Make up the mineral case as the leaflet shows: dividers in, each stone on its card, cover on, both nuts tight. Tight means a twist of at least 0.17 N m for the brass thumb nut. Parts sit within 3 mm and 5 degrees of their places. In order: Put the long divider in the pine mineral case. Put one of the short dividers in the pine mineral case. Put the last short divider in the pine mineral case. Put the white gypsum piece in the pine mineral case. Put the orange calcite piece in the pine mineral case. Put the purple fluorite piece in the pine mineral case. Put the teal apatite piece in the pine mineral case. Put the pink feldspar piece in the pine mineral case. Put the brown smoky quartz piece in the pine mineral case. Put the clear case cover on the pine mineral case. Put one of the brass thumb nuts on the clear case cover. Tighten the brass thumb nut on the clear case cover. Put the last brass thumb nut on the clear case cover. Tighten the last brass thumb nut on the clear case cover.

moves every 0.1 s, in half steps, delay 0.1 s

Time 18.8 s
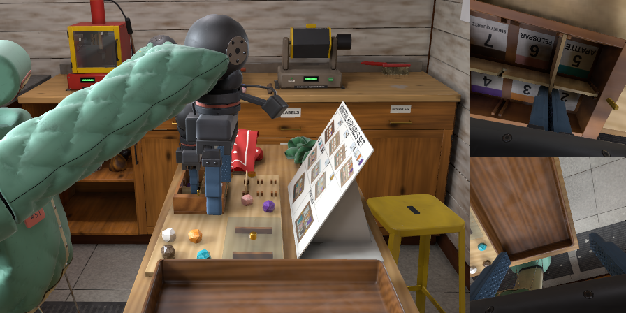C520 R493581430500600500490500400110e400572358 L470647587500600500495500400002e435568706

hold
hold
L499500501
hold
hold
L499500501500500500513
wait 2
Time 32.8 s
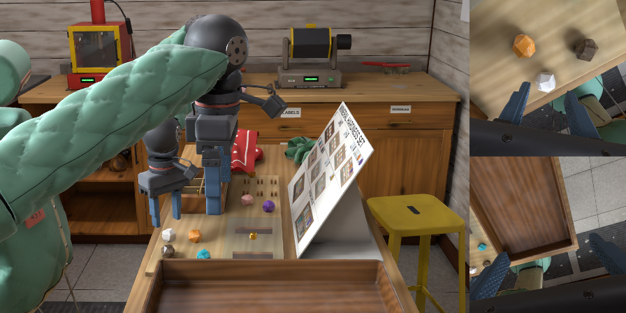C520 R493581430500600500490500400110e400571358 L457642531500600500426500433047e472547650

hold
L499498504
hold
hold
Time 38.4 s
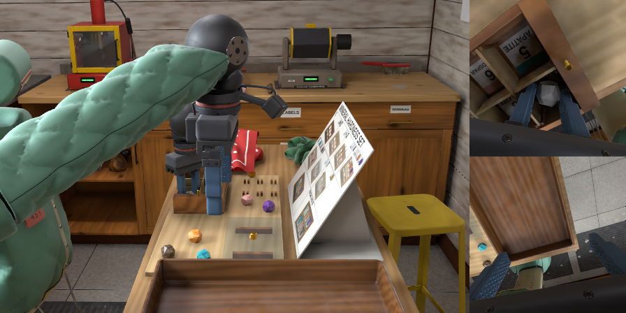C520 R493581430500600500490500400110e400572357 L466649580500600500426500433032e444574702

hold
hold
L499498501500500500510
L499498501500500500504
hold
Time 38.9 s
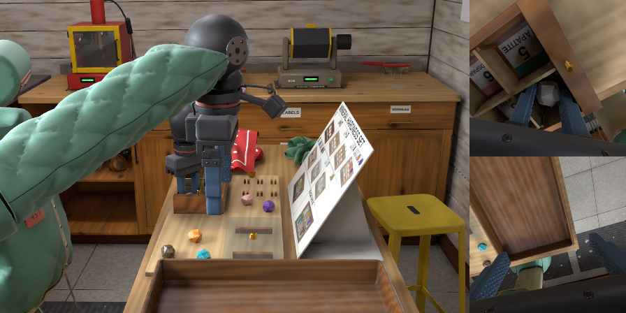C520 R493581430500600500490500400110e400572358 L466649580500600500426500433039e444574702

hold
hold
hold
hold
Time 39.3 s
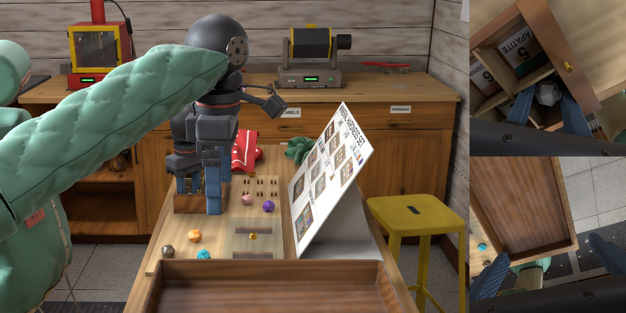C520 R493581430500600500490500400110e400572357 L466649580500600500426500433036e444574702

L499480501
L499458501
L497434500
L497422495e492466488
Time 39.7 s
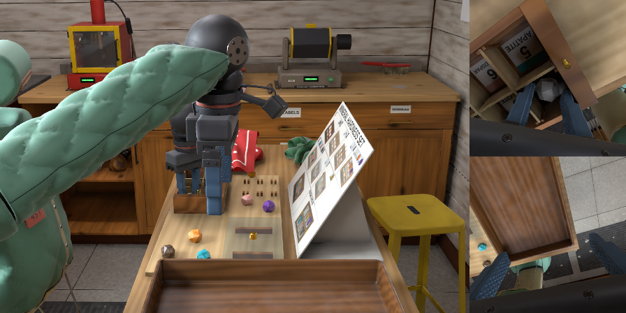C520 R493581430500600500490500400110e400572358 L466643580500600500426500433036e442572703

L505432464e520450462
L510458429e555444429
L514478400e579442402
L516492389500500500512e586448389
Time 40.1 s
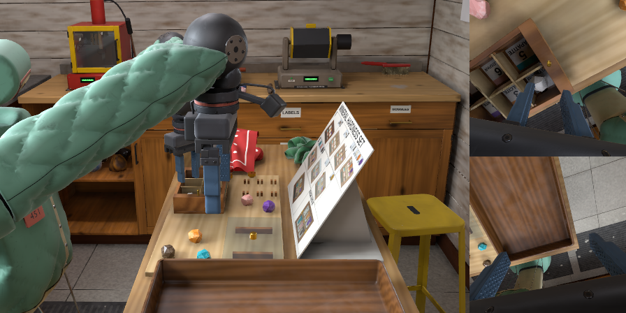C520 R493581430500600500490500400110e401572357 L468631569500600500426500433036e450559689

L516498386e582456383
L515498387e577464381
L513500399e564474389
L512508411e557486403
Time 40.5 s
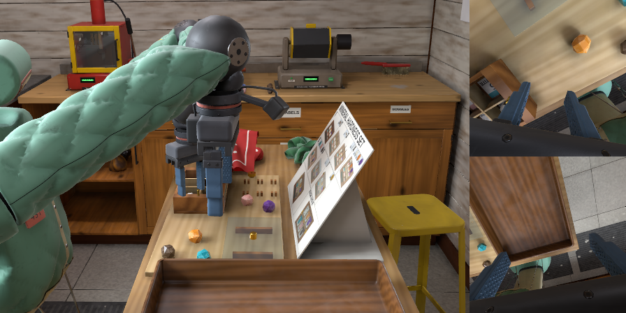C520 R493581430500600500490500400110e401571358 L472631545500600501426500433048e465550665

L510524431e549502421
L507540453e543514439
L503544476e533522463
L501538490e524520476
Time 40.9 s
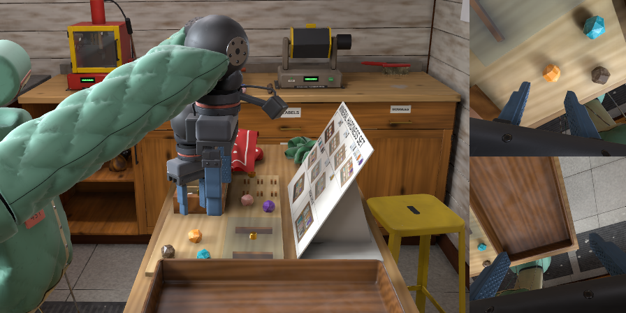C520 R493581430500600500490500400110e401571358 L474637531500600500426500433048e473550652

L499522499
hold
hold
hold
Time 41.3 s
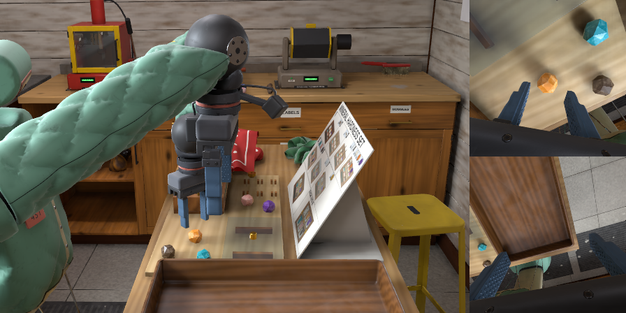C520 R493581430500600500490500400110e400571358 L474642530500600500426500433048e474551651

L499502501500516500500
L497508503500536500500
L497510503500560500500e521536500
L497512503500580500500e523542502
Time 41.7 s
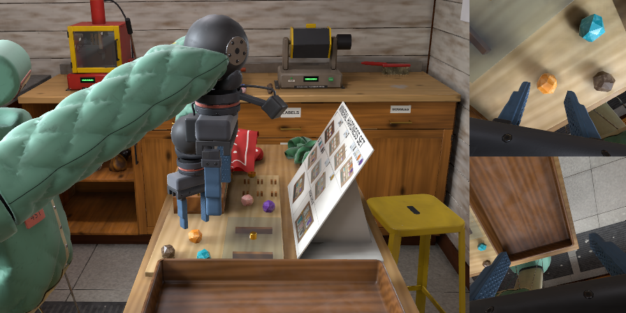C520 R493581430500600500490500400110e401571358 L474643530500600500415500448048e477555652

L497516503500576500500e523542499
L497520503500562500500e521538497
L497524503500534500500
L499526501
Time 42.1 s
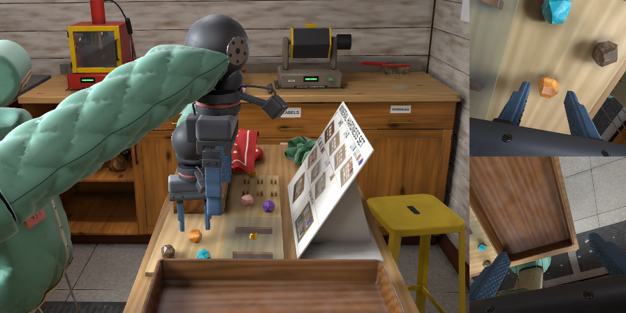C520 R493581430500600500490500400110e400571358 L474647530500600500400500496048e480562652

L499518501
L499508501500500500460
L499502501499500499460
L497498503499500499460
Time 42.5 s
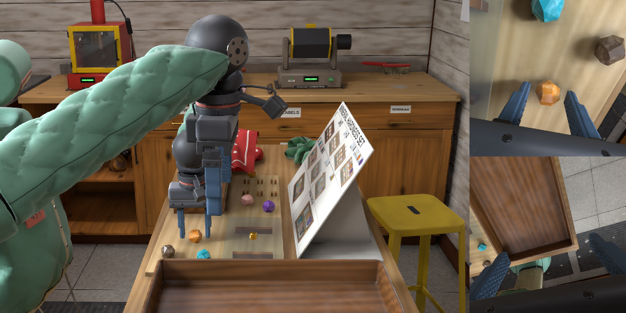C520 R493581430500600500490500400110e400571358 L474651530500600500400500498048e481564652

L497496503500500500460
L499496501500500500490
L499498501500500500490
L499498501500500500490
hold
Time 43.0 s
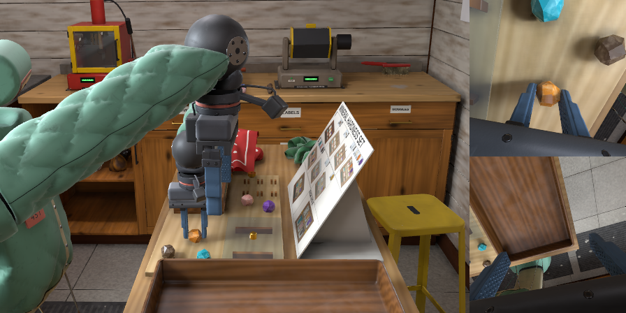C520 R493581430500600500490500400110e400571358 L474651530500600500400500498031e481564652

hold
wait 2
L499480501
L499460501
L497434503e485476505
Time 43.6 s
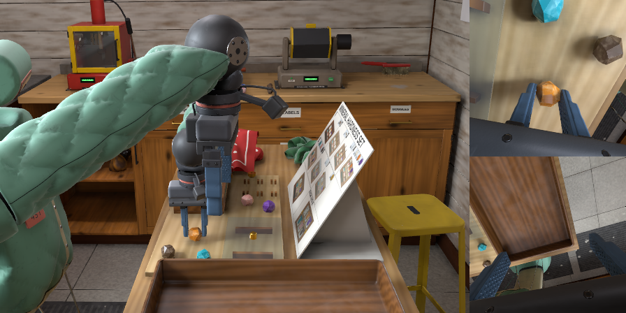C520 R493581430500600500490500400110e400571358 L474647530500600500400500498031e480563653

L496418507500498500500e477468511
L492424536500488500500e467476537
L490440569500478500500e454488569
L490466593500470500500e447504587
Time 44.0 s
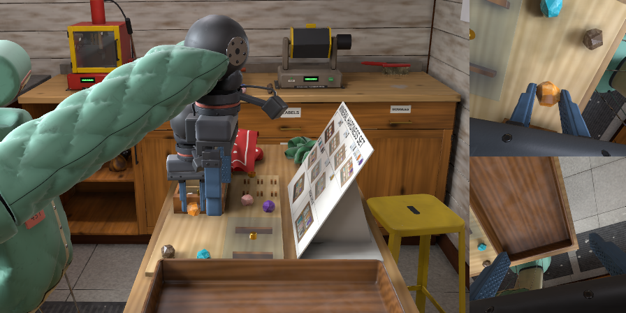C520 R493581430500600500490500400110e401571358 L472631540500600500401500487031e471556662

L489488603500466500500e444518592
L487498601500466500500e443524591
L489498600501464501500e440526588
L487498601501462501500e433532590
